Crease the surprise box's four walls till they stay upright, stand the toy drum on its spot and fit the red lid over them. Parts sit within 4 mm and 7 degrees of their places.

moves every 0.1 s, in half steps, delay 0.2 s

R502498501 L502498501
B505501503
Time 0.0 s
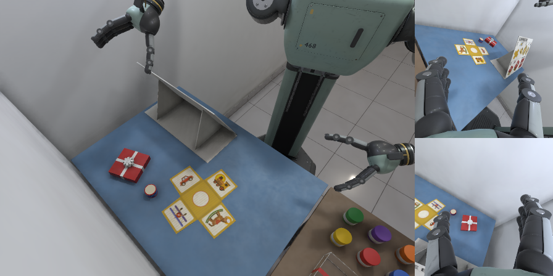C554 R441595390452547426414457528126t500425645i523574647m500574647r477574647e509533507 L589648334405532506492459591126t500576645i523426647m500426647r477426647e706654377

B517502509
L501502498 B530504514
B535505517
B530504515
B517502508
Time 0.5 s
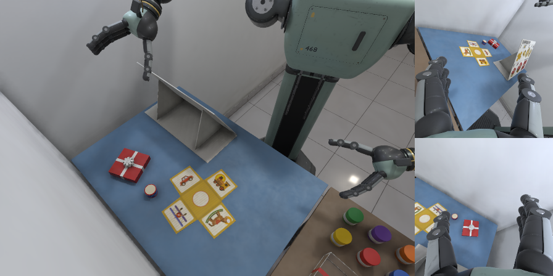C554 R440595374455547424413457525126t500425645i523574647m500574647r477574647e504533493 L591648323405532502488459590126t500576645i523426647m500426647r477426647e706654371

hold
hold
hold
R499502495
hold
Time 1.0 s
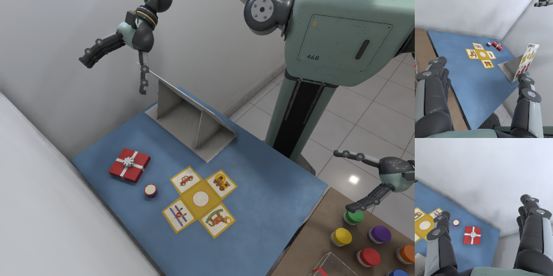C554 R441594370456547423413457524126t500425645i523574647m500574647r477574647e503533488 L592647321405532501487459590126t500576645i523426647m500426647r477426647e706654368

hold
hold
hold
hold
hold
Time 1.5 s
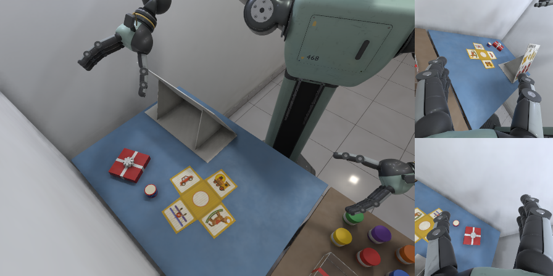C554 R440596367456547424413457523126t500425645i523574647m500574647r477574647e502533487 L591648319405532501487458590126t500576645i523426647m500426647r477426647e706654368

R498502499
R495506501499502497500
R490512508498506492500e487516506
R486520512496510488500e477528511
R477530514495512485500e469536512
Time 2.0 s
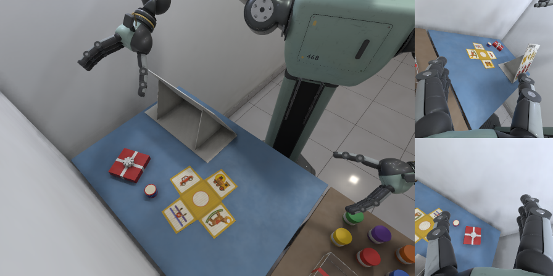C554 R439597368456548424412459526126t500425645i523574647m500574647r477574647e501535488 L592648319405532501487458590126t500576645i523426647m500426647r477426647e706654368

R473542514495514481500e462544509
R475552510496514476500e455552508
R477564507495516474500e452560506
R481574505497518470500e446568500
R487582499498518468500e443574493
